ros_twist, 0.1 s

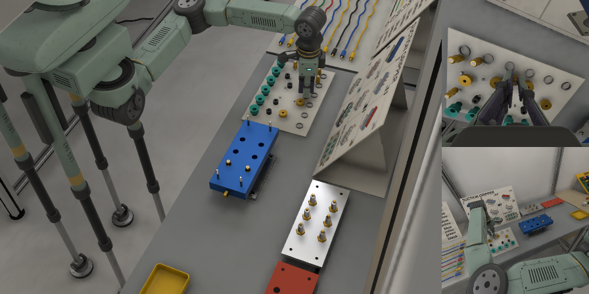R 591 399 880, 0 0 -100, 45 -89 0, 9. Base. Camera 1073 -720 2029, -39 53 -75, 85 52 -8

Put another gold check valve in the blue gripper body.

twist: {linear: {x: 0.000, y: 0.000, z: 0.040}, angular: {x: 0.00, y: 0.00, z: 0.00}}
gripper: {position: 0.000}
cmd_vel: {linear: {x: 0.000, y: 0.000}, angular: {z: 0.00}}
